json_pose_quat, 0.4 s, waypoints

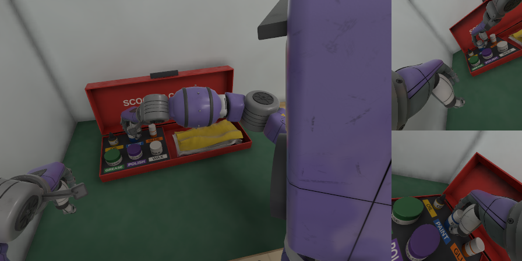R 711 63 60, 21 5 -98, 96 20 22, 29, tips 16 24 124, 24 68 126, 5 68 125, -10 43 56. L 509 285 142, 9 -2 -100, -98 17 -9, 43, tips 14 -17 124, 21 -76 125, 4 -76 125, -13 -77 122. Base. Camera 163 197 550, 58 -45 -68, -61 -79 0
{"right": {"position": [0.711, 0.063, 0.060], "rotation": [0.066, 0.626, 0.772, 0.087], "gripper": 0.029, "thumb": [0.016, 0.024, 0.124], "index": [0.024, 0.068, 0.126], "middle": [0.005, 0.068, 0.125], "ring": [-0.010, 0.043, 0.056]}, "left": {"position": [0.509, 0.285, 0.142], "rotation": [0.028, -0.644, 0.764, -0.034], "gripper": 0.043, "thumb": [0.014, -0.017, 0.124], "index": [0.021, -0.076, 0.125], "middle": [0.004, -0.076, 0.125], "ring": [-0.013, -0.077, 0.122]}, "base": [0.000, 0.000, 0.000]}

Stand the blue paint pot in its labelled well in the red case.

{"right": {"position": [0.711, 0.063, 0.049], "rotation": [0.069, 0.625, 0.772, 0.089], "gripper": 0.014, "thumb": [0.017, 0.041, 0.120], "index": [0.022, 0.058, 0.123], "middle": [0.006, 0.061, 0.123]}, "left": {"position": [0.509, 0.284, 0.142], "rotation": [0.028, -0.640, 0.767, -0.034], "thumb": [0.015, -0.017, 0.124]}, "base": [-0.001, 0.000, 0.000]}
